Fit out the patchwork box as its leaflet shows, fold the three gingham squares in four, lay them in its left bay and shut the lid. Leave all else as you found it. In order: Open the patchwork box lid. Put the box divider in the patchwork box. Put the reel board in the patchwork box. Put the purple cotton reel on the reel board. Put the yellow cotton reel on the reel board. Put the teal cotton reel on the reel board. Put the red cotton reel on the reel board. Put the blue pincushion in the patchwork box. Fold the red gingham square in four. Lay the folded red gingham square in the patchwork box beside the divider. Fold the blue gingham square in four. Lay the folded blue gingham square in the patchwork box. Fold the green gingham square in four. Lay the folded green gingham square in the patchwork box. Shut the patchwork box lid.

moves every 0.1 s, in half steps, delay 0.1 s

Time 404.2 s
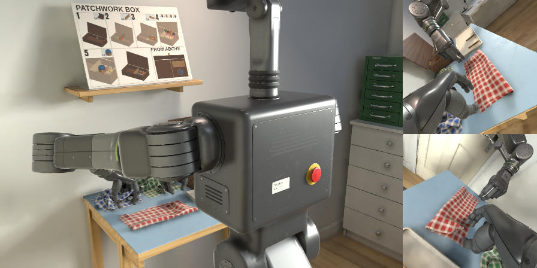C515 R479634559497600498419496441034t515522624i524571626m506571625r490541566l478539559e570571554 L437635532503600501419503441034t515478624i523429626m506429625r490460566l478461560e418562447

R498498496i500494500m500495500
R494498495t500505500i500494500m500495500
R491500492t500504500i500495500m500495500
R488502492t500504500m500496500
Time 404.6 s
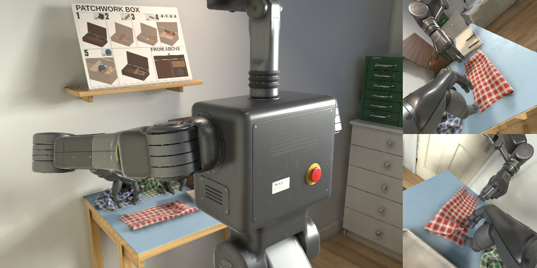C515 R478634558497600498419496441023t515527624i524565626m506566625r490541566l478539559e570571554 L437635532503600501419503442034t515478624i523429626m506429625r490460566l478461560e418562447

R485502489t500499500i500499500m500499500
R485502489t500504499i499497499m500498499
R488504489t500501500i500499500m500499500
R490506490t500504499i500498499m500498499
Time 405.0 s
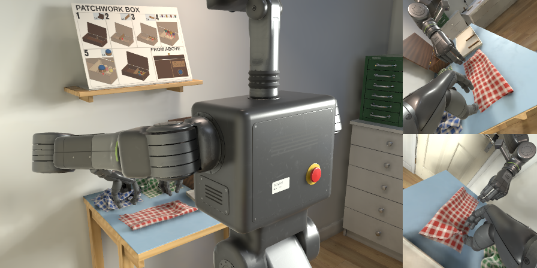C515 R475635556497600498419496441017t515530624i523562625m506563625r490541566l478539559e567572553 L437635532503600501419503442034t515478624i523429626m506429625r490460566l478461560e418562447

R490506490t501509498i500496499m500496499r500500498l501500498
R491506492t501515495i499493497m500493497r500500497
R494506495499500501500t501512496i499494498m500494498l501500497
R496508496t499493503i500505502m500504502r500500502l500500502
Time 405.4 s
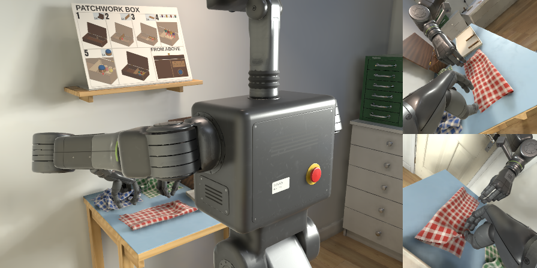C515 R473637555497600498419496441004t516539622i523557624m506559624r490541564l479539558e565573552 L437635532503600501419503442034t515478624i523429626m506429625r490460566l478461560e418562447

R496508496m500506503r500500502l500500502
R498508496i501506502r500500502
R500508497r500500501l500500501
R501512499t500498500
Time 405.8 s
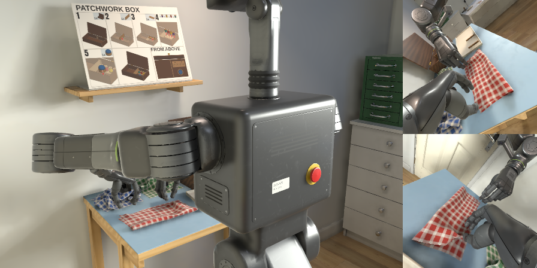C515 R472640554497600497419496441015t515533625i523562626m506562625r490540565l479539559e564575552 L437635532503600501419503442034t515478624i523429626m506429625r490460566l478461560e418562447

R501512499
R501512499
R501512499
R501512499
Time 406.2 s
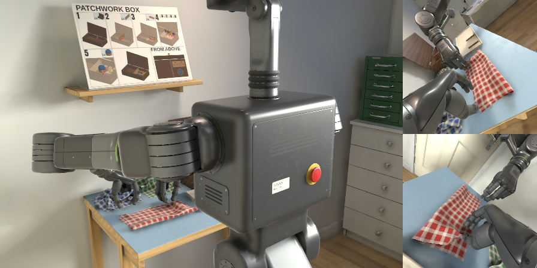C515 R472642554496600497419496441016t515531625i524562626m506562625r490540566l479539559e563576551 L437635532503600501419503442034t515478624i523429626m506429625r490460566l478461560e418562447

R501512499
R501510499
R501506499
R501502499
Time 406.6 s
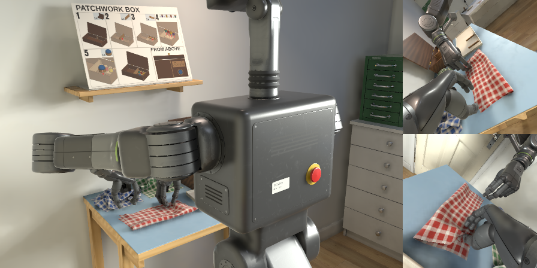C515 R472645554496600497419496441016t515531625i524562626m506562625r490540566l479539559e562578550 L437635532503600501419503442034t515478624i523429626m506429625r490460566l478461560e418562447

R501502499
hold
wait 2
R503500497499500501500
R504502496497500503500
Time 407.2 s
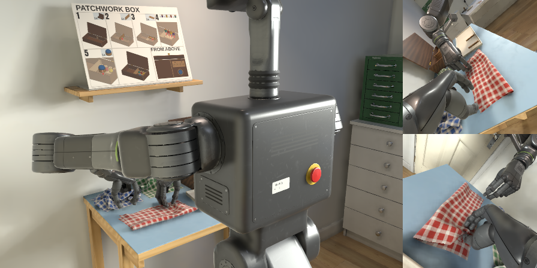C515 R472646554496600497419496441016t515531625i524562626m506562625r490540566l479539559e562578550 L437635532503600501419503442034t515478624i523429626m506429625r490460566l478461560e418562447

hold
R506502497t501498500i500502500m500502500
R504502498500494500500e494496500
R504502501500488500500t502497500i500502500m500502500
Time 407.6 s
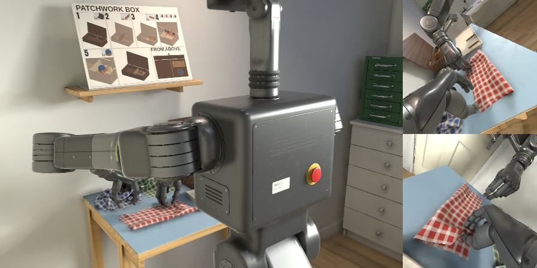C515 R472646554495600496419494441016t514531624i524563626m506563625r490540566l479539559e563579550 L437635532503600501419503442034t515478624i523429626m506429625r490460566l478461560e418562447

R504500501500484500500t502494500i500503500m500503500
R504500504500484500500
R504500504501484499500t500491501i500504500m500504500
R504500504501484499500
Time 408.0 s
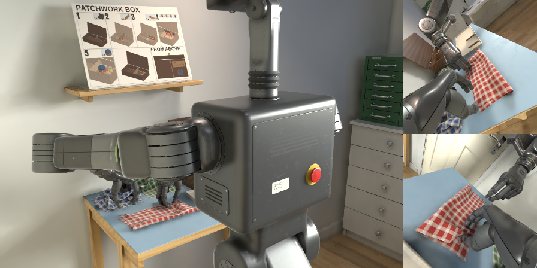C515 R473646555496600496425494434022t516529624i524566626m506566625r490540566l479539559e560579550 L437635532503600501419503442034t515478624i523429626m506429625r490460566l478461560e418562447

R503500506503484500500t499490501i500504500m500504500
R503502506503484500500
R503502506501484499500t499490500i500503500m500503500
R503502506500486500500t499492500i500502500m500502500
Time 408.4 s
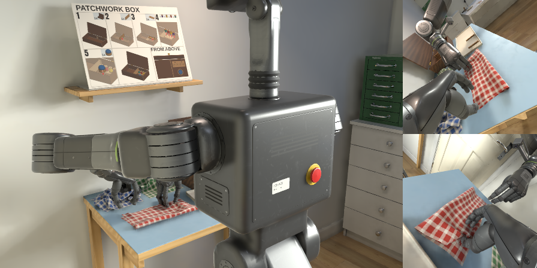C515 R473646556496600497432495427031t516523624i524570626m506570625r490540566l479539559e556578548 L437634532503600502419503442034t515478624i523429626m506429625r490460566l478461560e418562447

R503502506500486500500t499491500i500504500m500504500
R503502506500484500500t499493500
R503500506501484499500t499492500i500504500m500504500
R503500506501486499500t498494500
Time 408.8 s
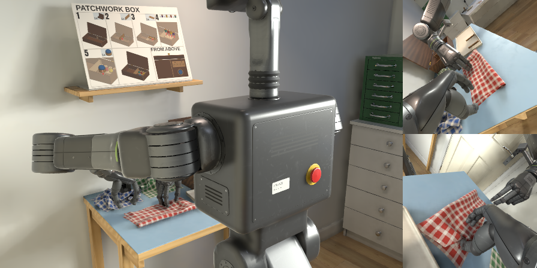C515 R473646557498600496442496419043t516516624i524574626m506574625r490540566l479539559e551578547 L437635532503600501419503442034t515478624i523429626m506429625r490460566l478461560e418562447

R503500503500490500500
Rt499499501
Rt500505500i500497499m500497499
Rt501513499i499494499m500494499r500500498l500500498
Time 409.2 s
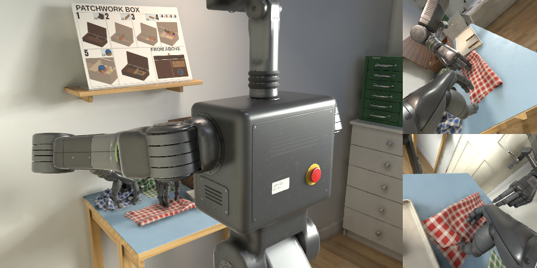C515 R473646558498600497448496415050t515512624i524576626m506576625r490540566l479539559e547578545 L437635532503600501419503442034t515478624i523429626m506429625r490460566l478461560e418562447

Rt501519498i499491499m500492498r500500497
Rt501517498i499492499m500493499l501500497
Rt500508499r500500497
Rt499492502i501505501m500504502r500500502l500500502
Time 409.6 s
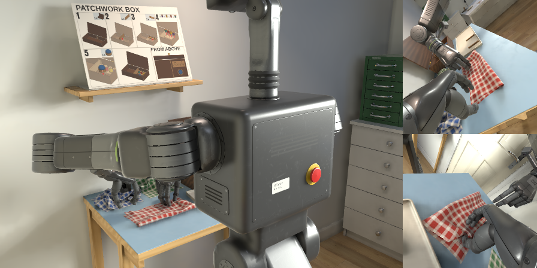C515 R473646558498600497448496415025t516528623i523568624m506569624r490540563l479539557e547578545 L437635532503600501419503442034t515478624i523429626m506429625r490460566l478461560e418562447

R501498499t499484502i501510501m500509501r500500502l500500502
Rt499483502
Rt499486501m500505500r500500502l500500501
Rt500490500
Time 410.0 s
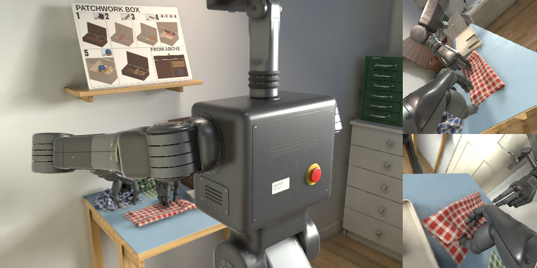C515 R473646558498600497448496415040t515519624i524575625m506575625r490540565l479539559e547578545 L437634532503600502419503441034t515478624i523429626m506429625r490460566l478461560e418562447

Rt500493500
Rt500496500
Rt500498500
Rt500499500
Rt501501500
R503498500 L500494497501500499500
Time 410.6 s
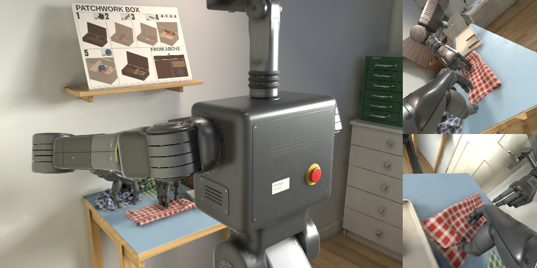C515 R473646558498600497448496415049t515512624i524576625m506576625r490540566l479539559e547578545 L437635532503600501419503442034t515478624i523429626m506429625r490460566l478461560e418562447

R503494500t501502500 L500490494
R504488498t501503500 L500484492501500499500
R503480497t500504500 L498478487501500499500
R501474499 L498474484503500497500
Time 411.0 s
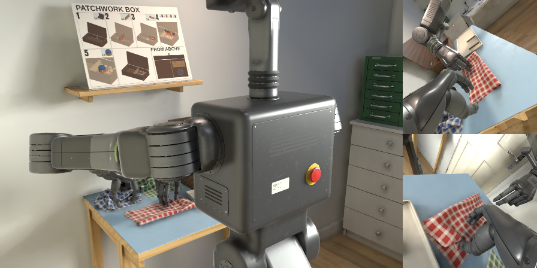C515 R473645558498600497448496415047t515514624i524576625m506576625r490540566l479539559e548577545 L437632531504600502419504442034t515478624i523429626m506429625r490460566l478461560e417561446

R501474499t500503500i500498500m500498500 L498472482503500497500
R503478497500502500500t500505500i500496500m500496500 L498472482503500497500
R503486497500504500500t500501500i500499500m500499500 L497472483503500497500
R500490494500510500500t500507499i500497500m500497499r500500499l500500499 L497472483
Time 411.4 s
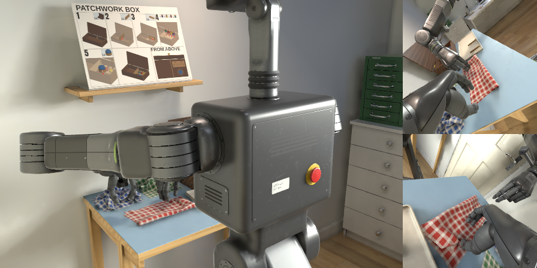C515 R473640558498600497447496415040t515519624i524573625m506574625r490540566l479539559e549575547 L436627528506600504419507442034t515478624i523429626m506429625r490460566l478461560e414559441

R495494487500518500500t500499500i500501500m500501500r499500500l501500500e522494509 L497472483501500496500
R494496480500520500500t500506500i500497500m500497500r500500499 L498472482
R489496476500520500500t500500501i500500501m500499501r500500501l500500501 L498472482503500497500
R485498472501522501500t500505500i500498500m500498500r500500499l500499500 L498472482503500497500e492484479
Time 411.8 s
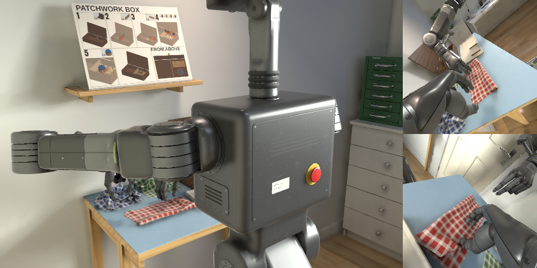C515 R472639555498600497437497422035t515522624i524572625m506573625r490540566l479539559e554574549 L435622524508600506419510442034t515478624i523429626m506429625r490460566l478461560e412557436

R485498469501522501500t500498500i500501500m500501500r500500501l500500501 L497472483503500497500
R486496471500520500500 L498474484503500497500
R486498474500520500500i500501500 L498476484
R487498479500520500500 L500482489500500497500
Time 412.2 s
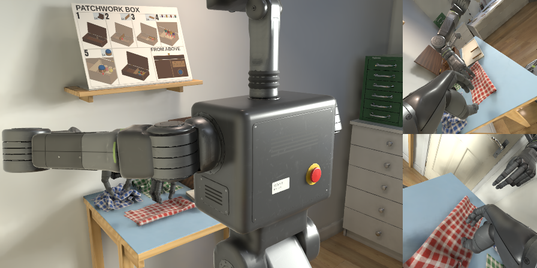C515 R468639549498600498426497433036t515522624i524573625m506573625r490540567l479539560e557575550 L434616521510599508420513442034t515478624i523429626m506429625r490460566l478461560e411555431

R490500485500518500500m500499500r500500499 L500488494
R493506490500512500500 L503494497
R496514493 L501496499
R498522496
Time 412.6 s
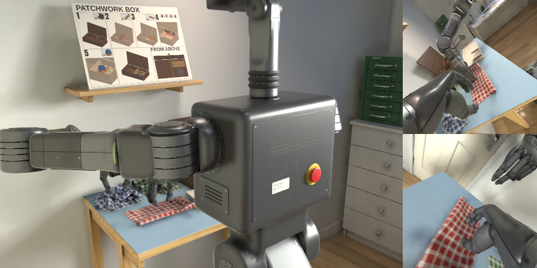C515 R466640546498600498419497442036t515521624i524573625m506572625r490540566l479539560e558575550 L434614520511599508420514442034t515478624i523429626m506429625r490460566l478461560e410554430

R500522497
R500518497
R501512499
R503508500
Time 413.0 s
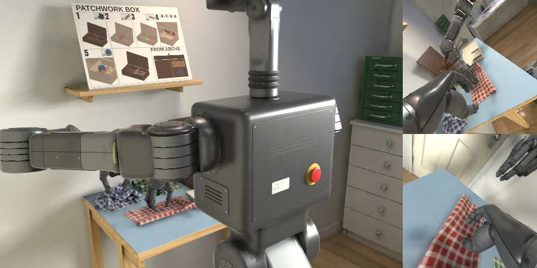C515 R465645546498600498419497442036t515521624i524573625m506572625r490540566l479539560e557577549 L434614520511599508420514442034t515478624i523429626m506429625r490460566l478461560e410554430

R503504500
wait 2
Rt499502500i500497500m500498500
Rt500503500i500498500m500499500l500500499
R501500499t500509498i500496499m500496499r500500498l500500498
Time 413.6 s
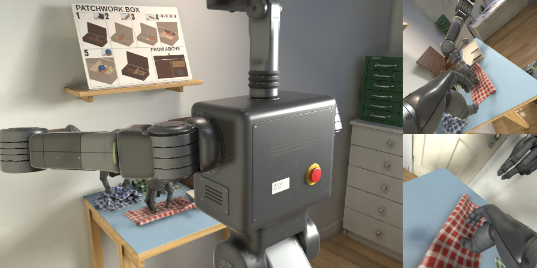C515 R465646546498600498419497441036t515521624i524572625m506572625r490540566l479539560e557578549 L434615520511599508420514442034t515478624i523429626m506429625r490460566l478461560e410554430

Rt500501500i500499500m500499500r500500501l500500499
Rt500506499i500496499m500497499r500500499
Rt501510498i499494499m500495499r500500497l501500497
R503500500t501513497i499493499m500493498r500500497
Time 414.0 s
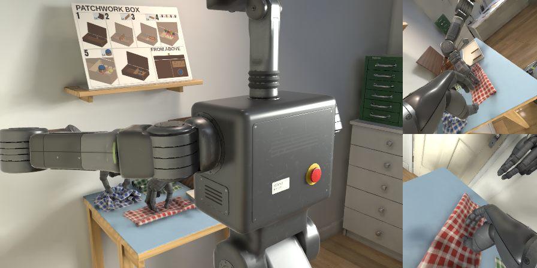C515 R465646546498600498419497441028t515526623i524569625m506569625r490540566l478539559e557578549 L434615520511599508420514442034t515478624i523429626m506429625r490460566l478461560e410554430

Rt501512497i499494499m500494499r500500497
Ri500495499m500495499r500500497l501501498
Rt500501500i500497500m500498500l501501498
Rt500500501i500498500m500498500r500500497l500500498
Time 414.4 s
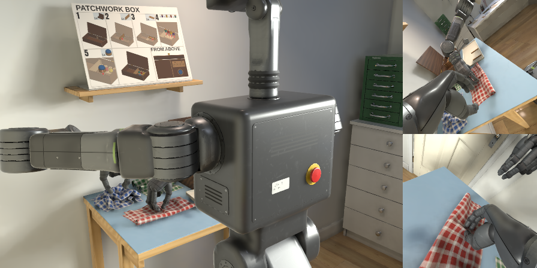C515 R465647546498600498419497441006t516540620i523561624m506561623r490540562l479539556e557578549 L434615520511599508420514442034t515478624i523429626m506429625r490460566l478461560e410554430

Rt498488504i501505502m500504503r500500502l500500502
Rl500499503
Rr500500503
Rt500494501m500502500r500500502l500500502
